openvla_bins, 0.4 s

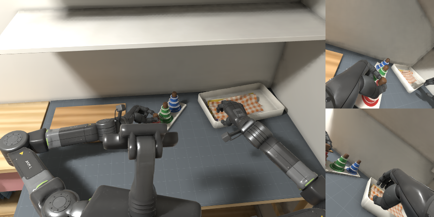R 240 30 1090, -20 20 96, -24 -96 15, 30, tips 15 24 124, 21 69 125, 4 69 125, -13 70 122, -28 72 109. L -35 35 1111, 92 19 34, 13 66 -74, 7, tips 19 -31 124, 16 -60 125, 7 -45 62, -10 -43 56, -22 -42 51. Base. Camera 855, 1 -74 -67

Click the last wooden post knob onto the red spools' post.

128 128 128 128 128 128 80 128 128 128 128 128 128 128 128 128 128 128 128 128 128 128 128 130 130 127 128 127 0 127 127 128 128 128 128 128 128 128 128 128 128 128 128 128 128 128 128
